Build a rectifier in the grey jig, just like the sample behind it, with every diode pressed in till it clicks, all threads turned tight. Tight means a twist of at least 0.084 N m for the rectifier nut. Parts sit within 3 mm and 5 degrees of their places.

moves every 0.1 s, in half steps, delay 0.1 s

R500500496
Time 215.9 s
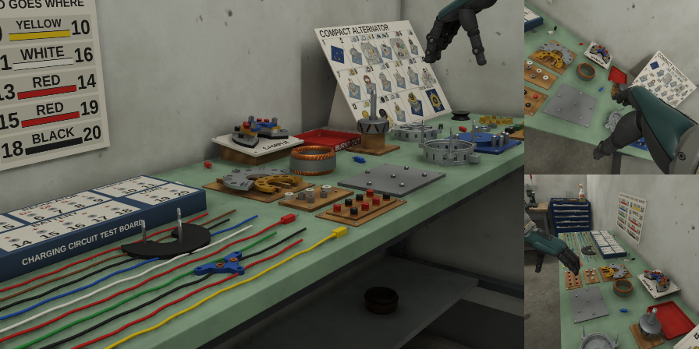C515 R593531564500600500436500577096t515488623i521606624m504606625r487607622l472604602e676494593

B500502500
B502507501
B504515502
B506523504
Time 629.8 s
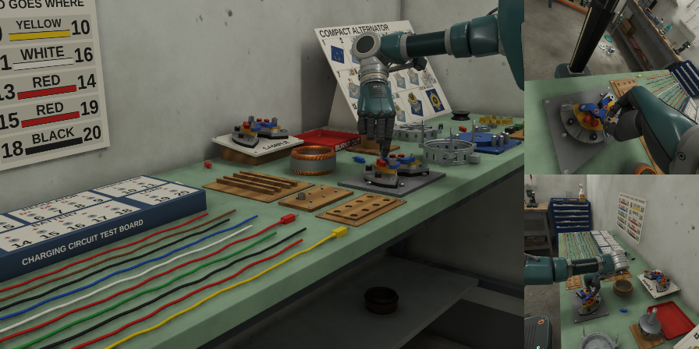C515 R561578574500600500488500401001t515535624i517558625m506544572r490540564l479539558e626518554

R500500496502592500500t501510497m500500497r500500497l501501497
R500500496502612500500m500500497r500500497
R502500496502620500500m500500497r500500497l500500498e611476482
R500500498500614502500m500500497r500500497l500500498
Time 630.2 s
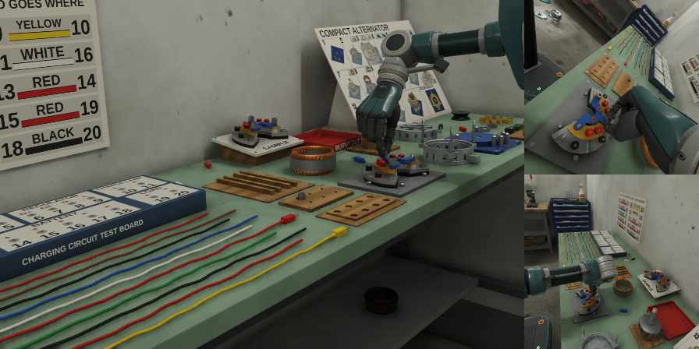C515 R561578574501600500423501436001t514535624i517558625m506544568r491540560l479540555e646516552

R500500496500598502500
R500500496502586502500t503510497m500500497r500501498l500501498
R502500496502578500500
R502500496500572500500m500500497
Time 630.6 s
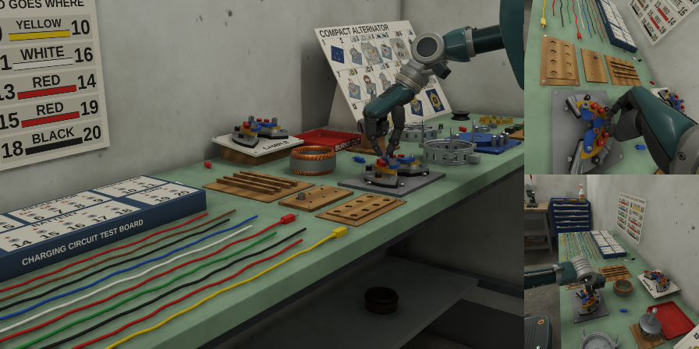C515 R561578574501600501400501490001t515535624i517558625m506544565r491540558l479540553e657511549

R502500496500570500500m500501498r499501499l500501499
R500500496500568500500
R500500494500572500500e505528490
R500500494500578500500r500501499l500501499e499554486
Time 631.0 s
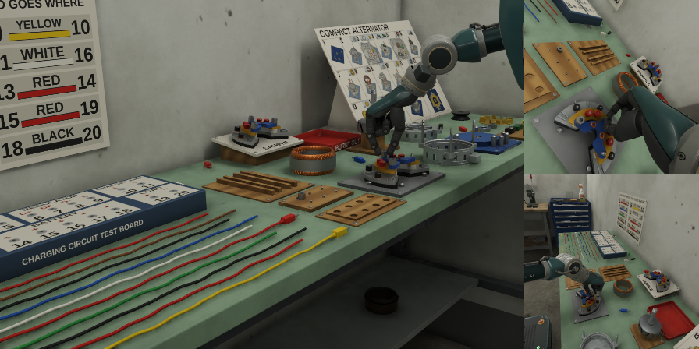C515 R561578574500600500411501546002t515535624i517558625m506545563r490541557l478541552e662510547

R500500496502584500500e487564487
R500500498502596498500
R500500498500610498500
R500500498502610500500
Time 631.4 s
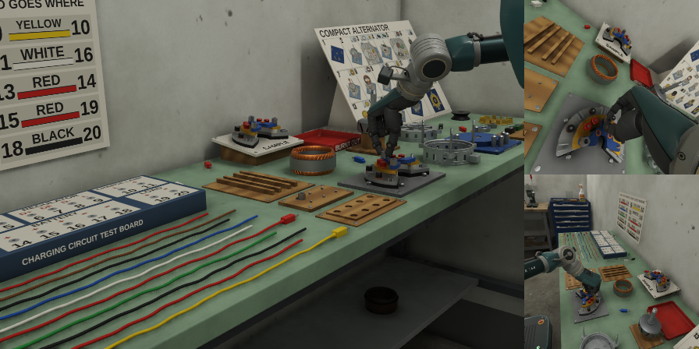C515 R561578574500600499461500592002t515535624i517558625m506545563r490542556l478542551e655524545

R500500498502596498500e422558500
R500498498500564498500
R500498498500532498500t503510497i501492497r500501500
R502500496500510498500t501504499i500496499
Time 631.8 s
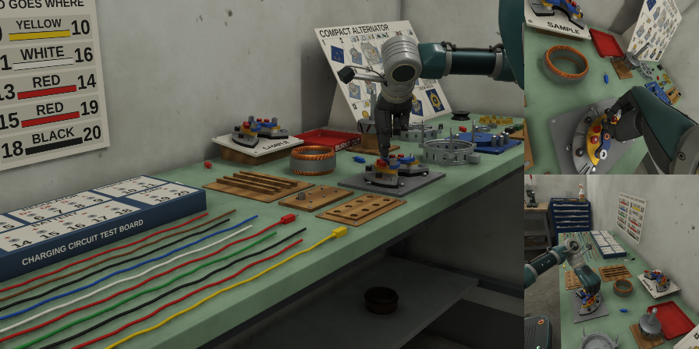C515 R561578574499600500507500600002t515535624i517558625m506545563r490542556l478542551e644532545

R502498496500498498500t500499500i500501500r500499500
R500498496500480498500r500499500
R500498498500462498500t500498500i500501500
R502498498500432500500t500498500i500502500
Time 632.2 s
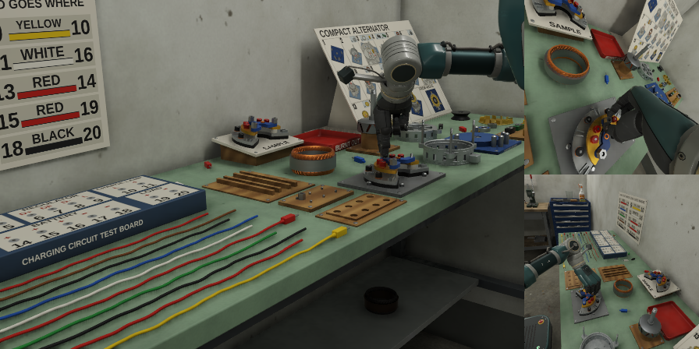C515 R561578574500600500495500600005t515533624i516560625m506545563r490542556l478542551e646531545

R502498498498402500500t500497500i500503500
R502496496498392500500
R500494496498396502500m500500501r500500501l500500501e554420505
R500496496498404502500i499501500m500498504r500499502l500498504e533422510
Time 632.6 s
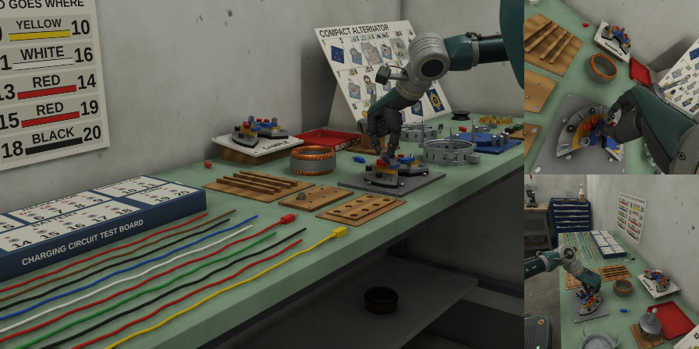C515 R562578574501600500430501571009t515530624i516563625m506545563r490542556l478542551e660517546

R500496500500416502500m500499503r500499506l500499503e513438511
R500498500500426502500t500499500i499501500m500498505r500499504l501497503
R500498500500430502500m500500507l501498503
R500498498498430502500r500500502l500500502
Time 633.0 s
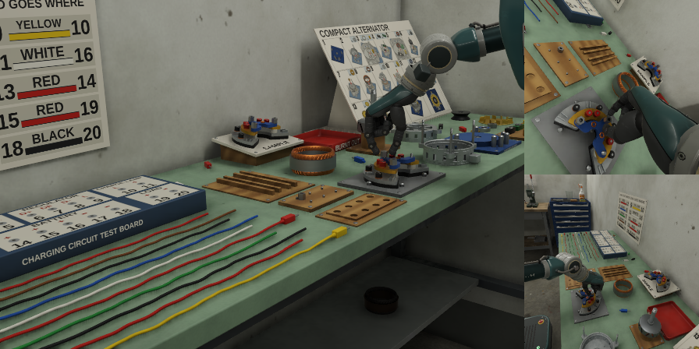C515 R561578574501600500404501528009t515530624i515564625m507543568r490540561l478539555e661509547

R500498498498428502500m500501504l500500502
R498496498500426502500m500500502r500500502
R498496496500418500500r500500502l500500502e453524514
R500498496500402500500r500500502l501500502
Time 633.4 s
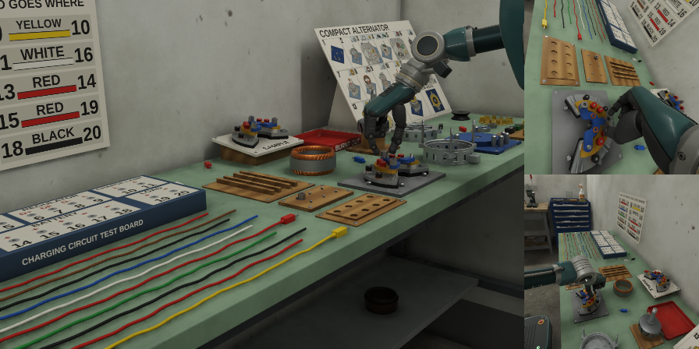C515 R562577574501600500405501467009t515530624i515564626m507543573r490540563l478539557e654512550

R498498496500388500500r500500502
R498500496498380500500r500500502l501500501
R500500496500384500500l500500501e389514516
R500500496500398500500
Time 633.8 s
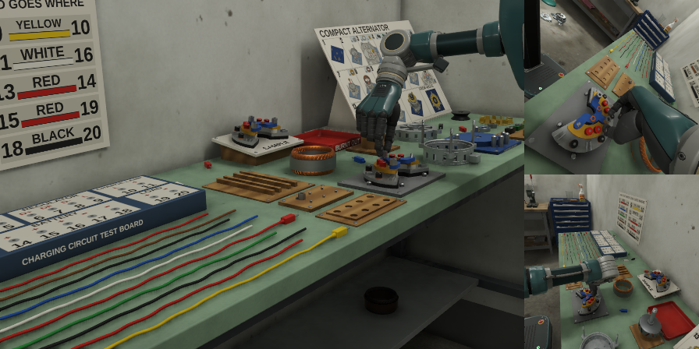C515 R561578574499600500460500408009t515529624i515564625m507543574r490540566l479539559e634518554

R502500496500422498500t500504500i500495500
R502502496500454498500
R504502498502480498500t500504500i500494500
Rt501504500i501494500
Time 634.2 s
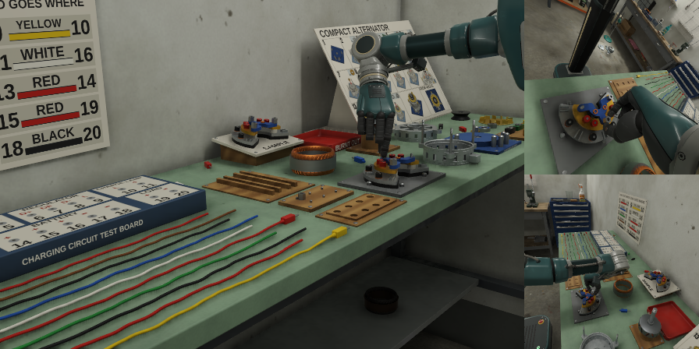C515 R561578574499600499498499400004t515533624i515560626m507543574r490540566l479539560e624518554

Rt500504500i500499500
Rt501500500i500497499
Rt501504498i501492497r500500499l500500499
Rt501508497i502488496m500500497r500500497l500500497
Rt501511496i502486495l501500497
R500498496500520500500i502487496m500500497r500500497
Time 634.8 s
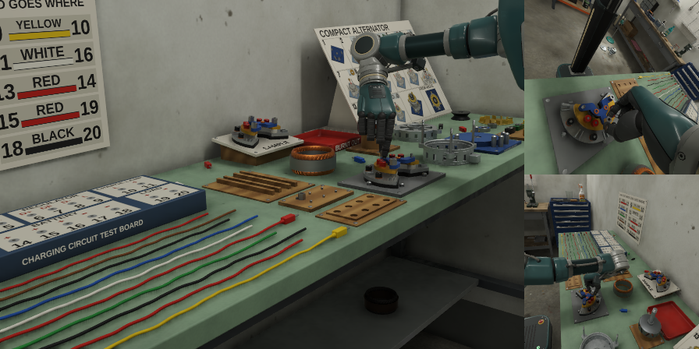C515 R561578574500600500498500400001t515535624i516558626m507544572r490540564l479539558e623518554

R502498496500546500500t501510497m500500497r500500497l501501497
R502500498502578500500m500500497e570496496
R502500498502604500500m500500497r499500497
R502500498502620500500m500500497r499500497l500500498
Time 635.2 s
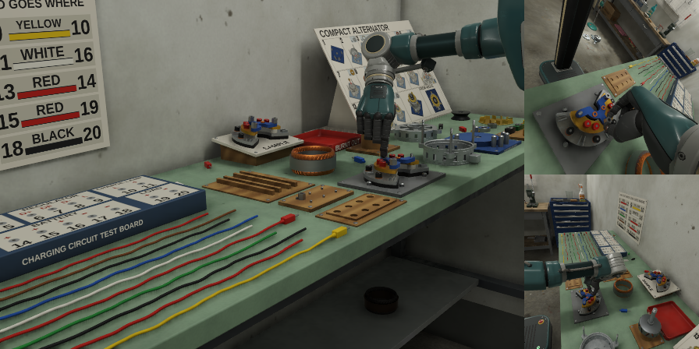C515 R561578574500600500467500406001t514534624i516557626m507544569r491540561l479540555e632518554

R502500498500622500500
R502498498500608502500m500500497r500501497l500500498
R502498496502590502500e565466485
R500500496502582500500
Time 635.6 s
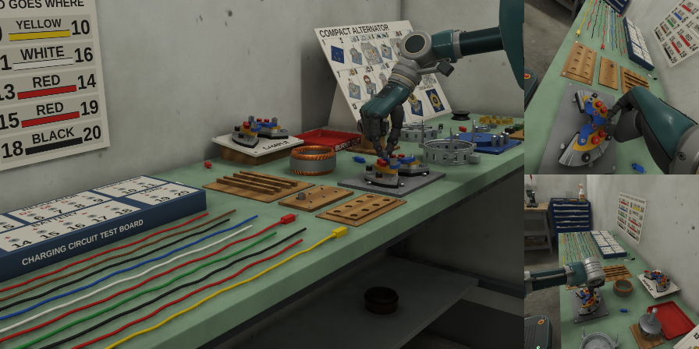C515 R562578574501600500405501469001t514534624i516557626m507544565r490541558l479540552e656512549

R500500496500576500500t503511497i502489496m500501498r500501499l500501499
R502500494500570502500
R502500494502568500500
R500500494502568500500r500502499l500501500e510516491
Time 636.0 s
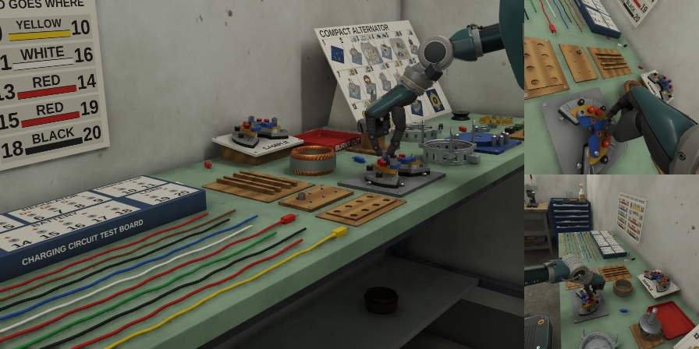C515 R562578574500600500402500522002t514534624i516557626m507545563r490542556l478541551e661508548

R500500494500574500500e501536490
R500500494500582500500
R500500494502590500500
R498500494502602498500
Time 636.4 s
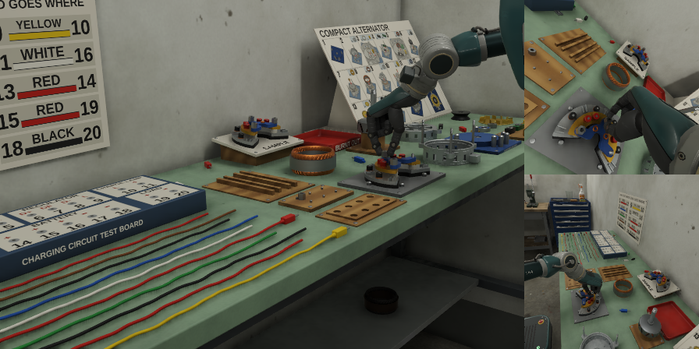C515 R562578574500600500429500571002t514535624i516558626m507545563r490543556l478542551e660516546

R498500496502610498500
R498498494502602498500
R500498494502582498500
R500500496500548498500
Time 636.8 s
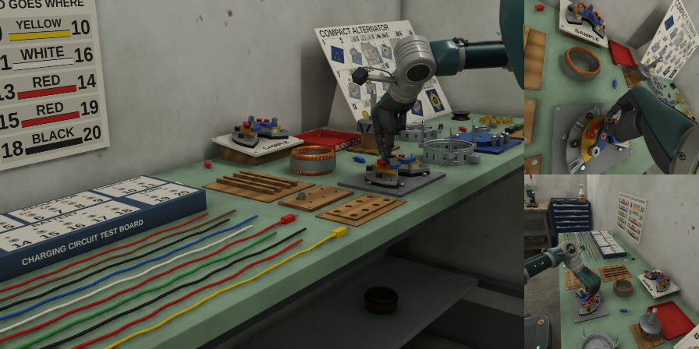C515 R562578574500600500488500599002t514535624i516558626m507545563r490543556l478542551e649527546

Rt502507498i501492497
Rt500502500i500498500
R500498496500490500500t500499500i500501500
R500498496500472500500t500499500i500501500
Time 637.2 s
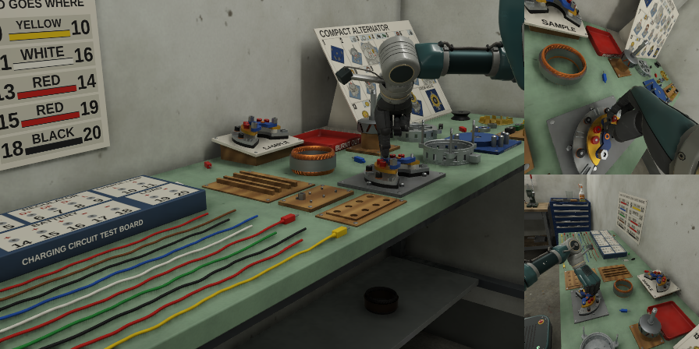C515 R562578574500600500509500600002t514534624i516558626m507545563r490543556l478542551e643531546

R502498496500448500500t500498500i500502500e546462504
R502496498500416500500t501497500i500502500
R502496498498394500500t500497500i499504500
R500496496498392500500e562426501
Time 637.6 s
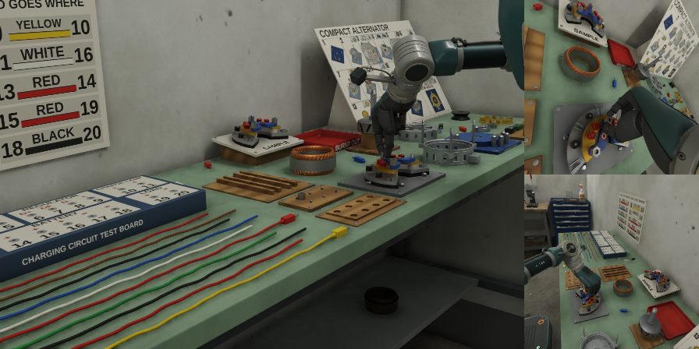C515 R561578574501600500462500592007t514531624i516561626m507545563r490543556l478542551e656520546

R500496496500398500500m500500501e540422506
R500496498500412502500i500501499m500501504r500499502l500500503e522434507
R500496500498424502500t501499500m500499504r500498506l501498505
R500498500498430502500m499499507r500498504l500499503
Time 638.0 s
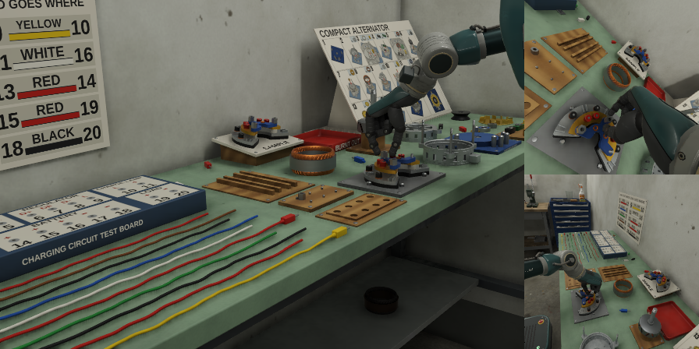C515 R562578574501600500414501552009t514530624i515564626m507545564r490543556l478542552e661509547

R500498500500432502500m499499504r500498506l501498504
R500498498500432502500m500501504r500499505l501499504
R498496496500430502500m500500502r500499505l501499503e476510509
R498496496500428502500m500500502r500500502l500500502
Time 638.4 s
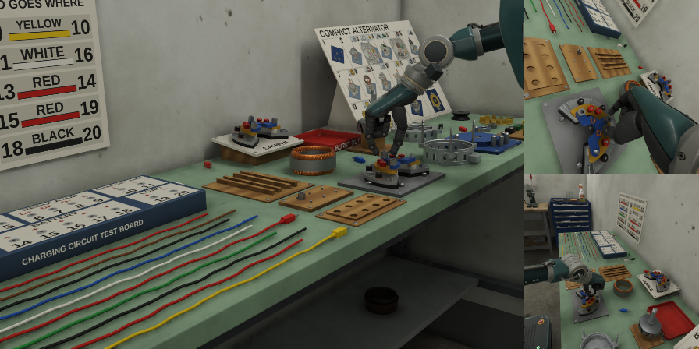C515 R562578574501600500400501498010t515529624i515565625m506544571r490540564l479539558e658509549

R498498496500414500500m500500502r500500501
R500500496498396500500m500500502
R500500496498384500500m500500502
R500500496500380500500e389522520
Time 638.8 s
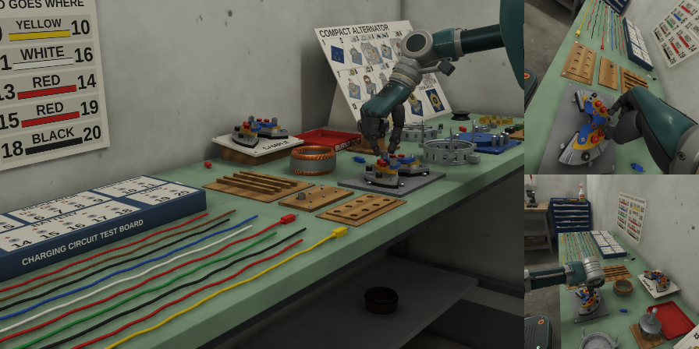C515 R561578574500600500423500436010t515529624i515565625m506544573r490540566l478539559e644516552

R500500496500388500500
R500498496500404498500i500501500
R502500496502432498500t500504500i500496500
R502500498502464498500
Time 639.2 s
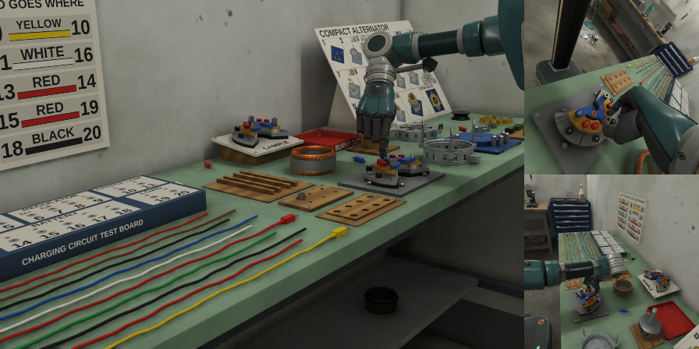C515 R561578574499600499488499401010t515529624i515565625m506544574r490540566l478539559e625517555

R504502498502486498500t500504500
Rt500504500i500496500
Rt500504500i501496500
Rt500502500i501496500
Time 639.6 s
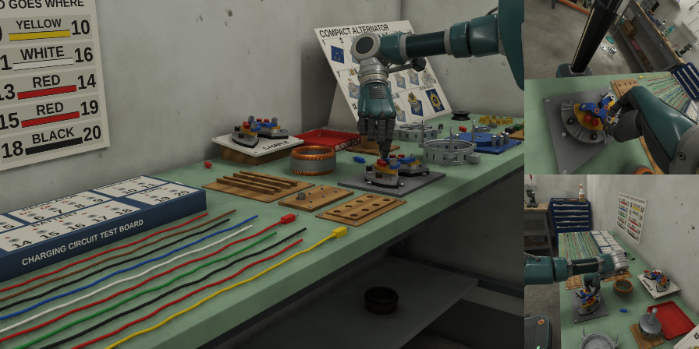C515 R561578574500600500498500400003t515534624i515560625m506544574r490540566l478539559e624517555

R500498498500500500500t500502499i500497499
R500498498500516500500t501507498i501493498m500500498r500500498l500500499
R500498498500540500500t501511496i501490496m500500497r500500497l501500497
R502500498502572500500i502489496m500500497e562494499
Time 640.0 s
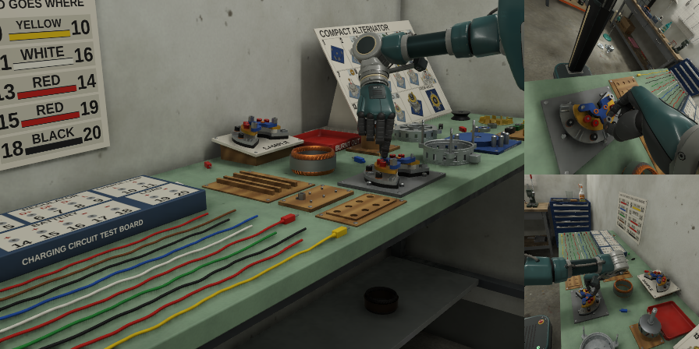C515 R561578574500600500485500401001t515535624i516559625m506544572r490540564l479539558e627518554

R502500496502600500500t501511496i502489496m500500497r500500497l501501497
R502498496500616500500t501511497m500500497r500500497l501500498
R502498498500620502500m500500497l500500498
R502498498502610502500m500500497r500500497l500500498
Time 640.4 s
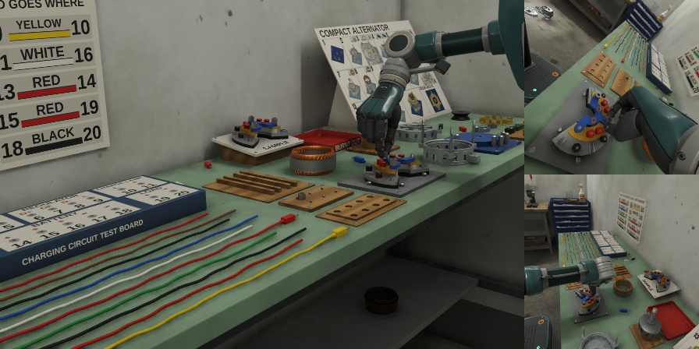C515 R561578574501600500419501441001t514536624i516559625m507544569r491540561l479540555e648514552

R500498496502594502500e567464485
R500500496500580500500t503511497m500500497r500501497l500501498
R500500496500574500500
R500500496502570500500m500500497r499501498l500501498
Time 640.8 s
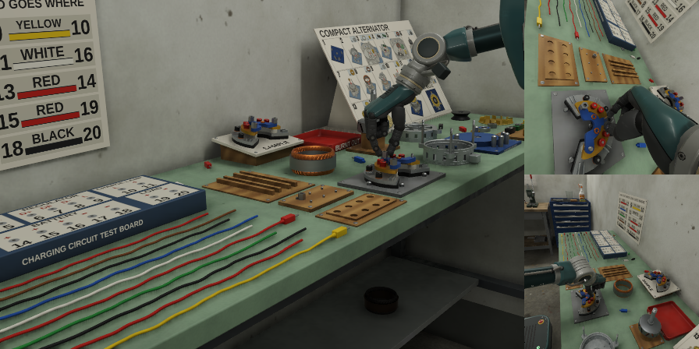C515 R562578574501600500400501500001t515535624i516559625m507544565r491541558l479541553e659508549

R500498494502568500500
R500500494500566500500e514510491
R500500494500570500500m500501499r500502499l500501499e505532490
R500500494500578500500e497552488
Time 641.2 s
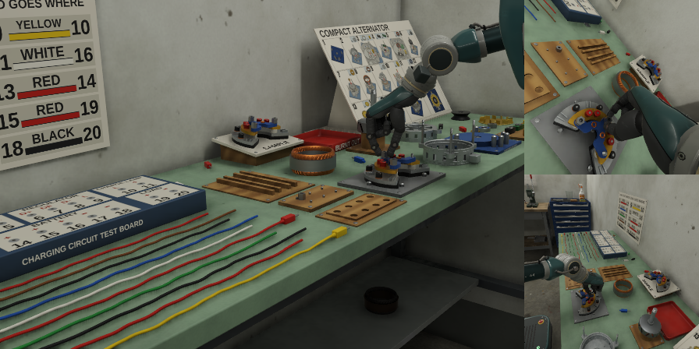C515 R562578574501600500409501541001t514536624i516559625m507544564r490541557l478541551e661508548

R500498496502584500500
R500498496502598500500
R498498498502612500500
R498498498502608500500
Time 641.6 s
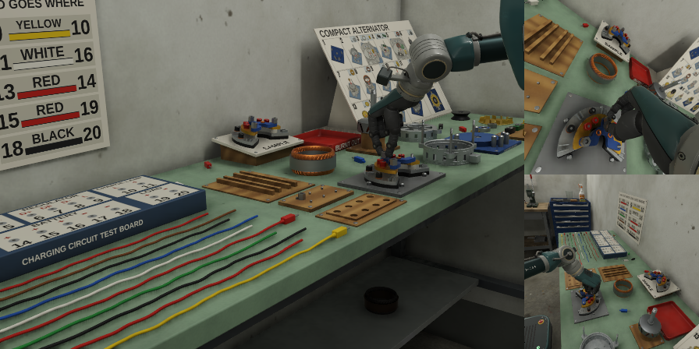C515 R562578574500600500463500593001t515536624i516559625m507545563r490543556l478542551e654522546

R500498498502592498500
R500498496500560498500
R500498496500530498500t503509497i501491497
R502498496500508498500t501504499i500496499
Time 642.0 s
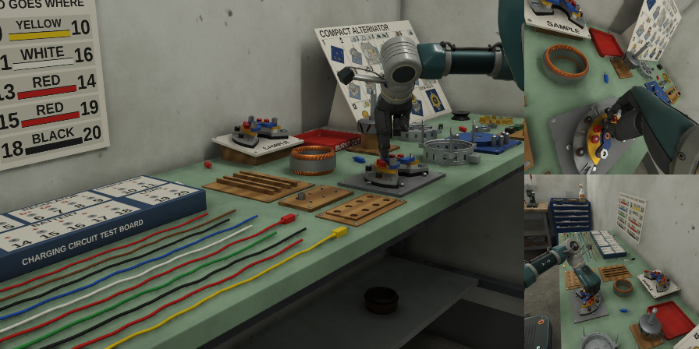C515 R561578574499600500509500600001t515536624i516559625m507545563r490543556l478542551e643532546

R502498496500496498500t500499500i500501500
R500498498500480498500i500501500e518480505
R500498498500460498500t500498500i500501500
R502496498498428500500t500498500i500502500
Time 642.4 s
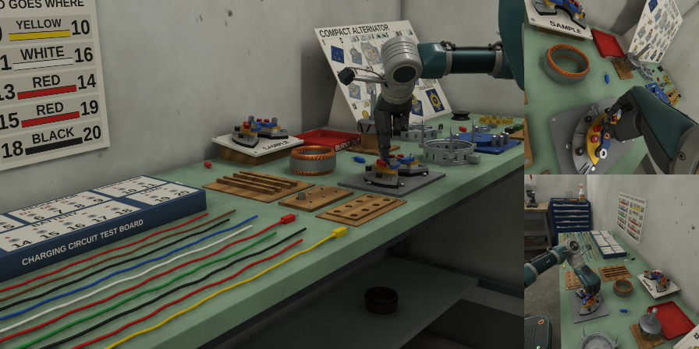C515 R561578574500600501494499600004t515534625i516561625m507545563r490543556l478542551e646528547

R502498496498400500500t500497500i500503500
R502496496498392502500
R500496496498396502500t500497500i500501500m500500502r500499502l500499501e552428501
R500496498500404502500m500499503l500499502e530430506
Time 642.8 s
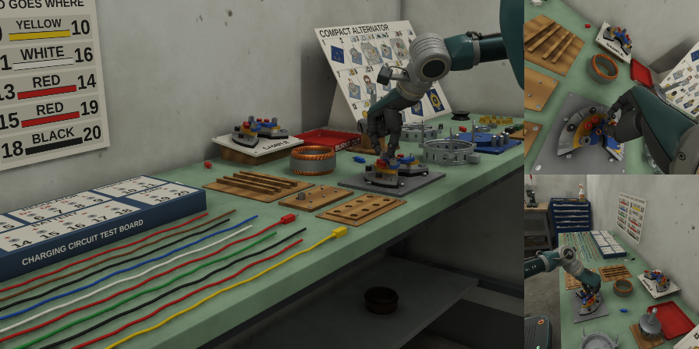C515 R562578574501600500435501576009t514531625i516564626m507545563r490543556l478542551e658519546

R500496500500418502500m500498503l501498502e512448507
R502498500498430502500i499500500m500498504r500500502l501498503
R500498500498434502500m500499504r500499506l501499505
R500498498500432500500m500499504l500499505
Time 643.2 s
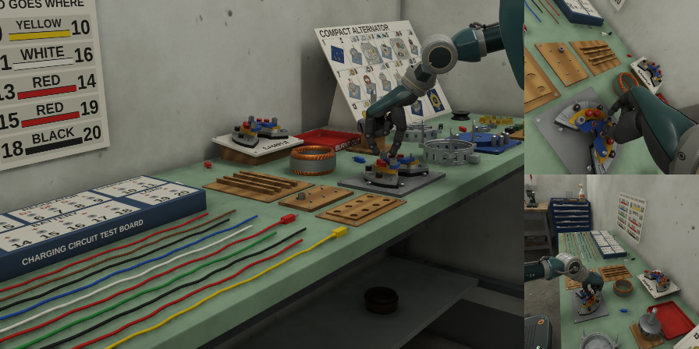C515 R562578574501600500402501522009t514530624i515564626m507543568r490541560l479539555e661508548

R498498498500430500500m500499503r500499505
R498498496500428502500m500500502r500499503l500500502
R498498496500420502500m500500502r500500502l501500502
R500498496500404500500r500500501e435528517
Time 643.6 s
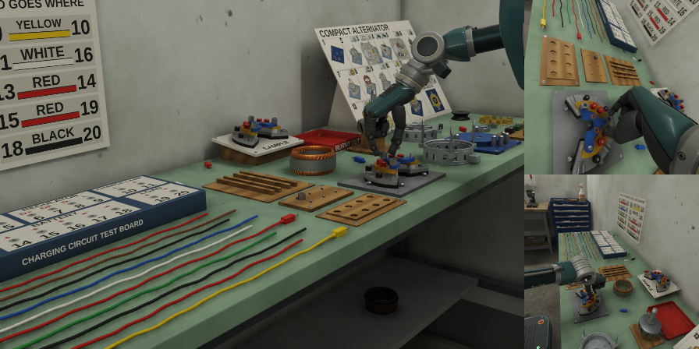C515 R562578574501600500405501469009t514530624i515564626m507542571r490540565l479539559e655512550

R500498496498390500500m499500502l500500501
R498498496498382500500m499501502
R498500496500382500500
R500500496500396500500e399500513
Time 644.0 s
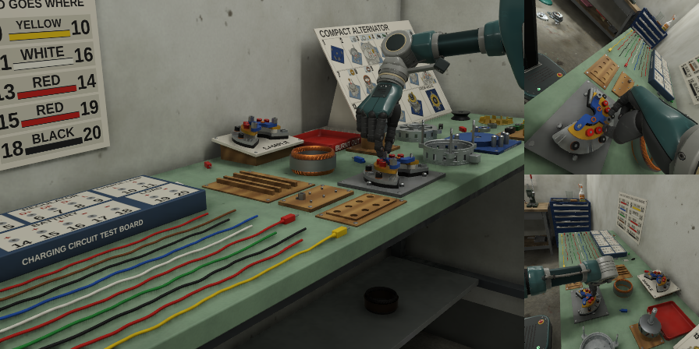C515 R561578574500600500449500414009t514530624i515564626m506542573r490540566l478539560e640517553

R502500496500418498500t500504500i500496500m500501501
R504500498502452498500t501505500i501495500
R504502498502478498500t501505500i501494500
R502500498t500505500i500494500
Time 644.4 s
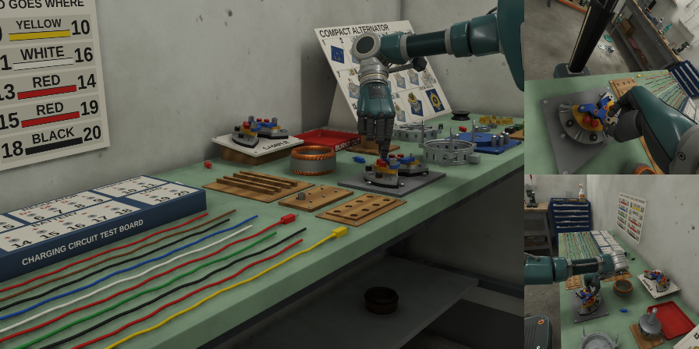C515 R561578574500600500497500400004t515533625i516560626m506543574r490540566l478539560e624517555

Rt500501500i500497500
Rt501505498i501495498m500500499l500500499
Rt501509497i502491496m500500497r500500497l501500497
Rt501512496i502489495
Rm500500497r500500497l501501497
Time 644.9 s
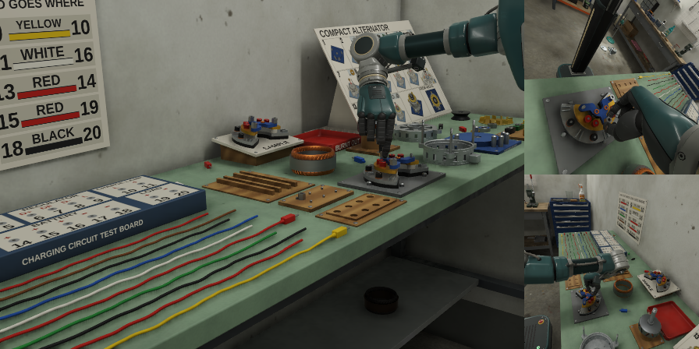C515 R561578574500600500498500400001t515535624i516558625m506544572r490540564l479539557e623517555

R502498498500518500500i501489496m500500497r500500497l501501497
R502498498500544500500m500500497
R502500498502576500500m500500497r500500497l500500498
R502500498502602500500e594490491
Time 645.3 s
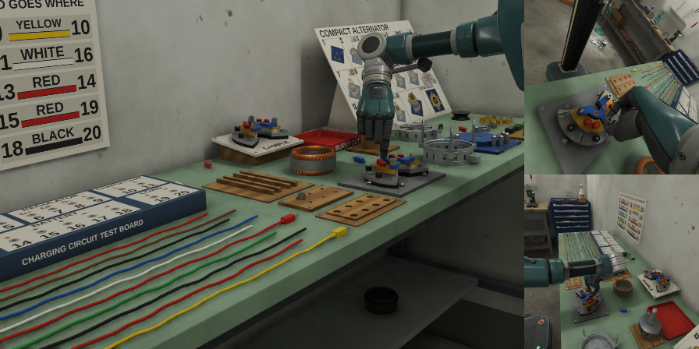C515 R561579574501600500468500405001t514535624i516558625m506544569r491540560l479540554e631517554

R502498498502616502500t502511497m500500497r500500497l500500498
R502500498502620502500
R500500498500610502500m500500497r499501498l500501498
R500498496500592502500
